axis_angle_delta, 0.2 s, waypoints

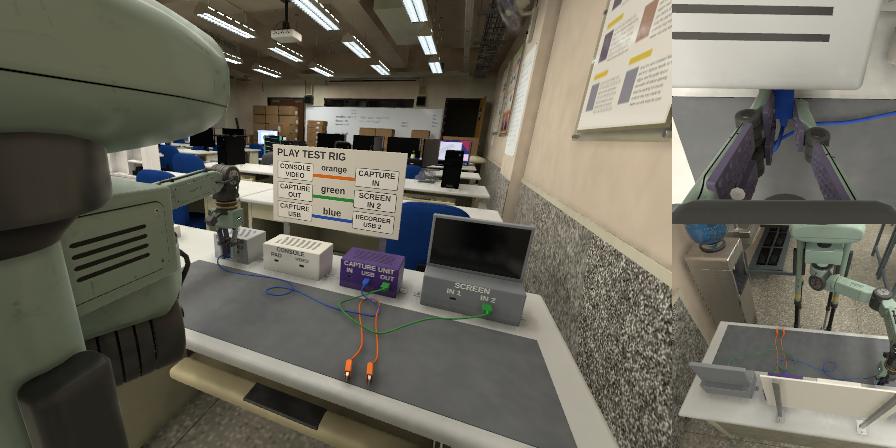R 779 313 50, 2 0 -100, 0 -100 0, 15. Base. Camera 33 -322 435, 90 33 -28, 36 -93 5

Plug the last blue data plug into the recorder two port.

position: 0.4 0.0 0.0; rotation: 0.75 -0.64 -0.17 0.1; gripper: 0.8
base: 0.0 0.0 0.0
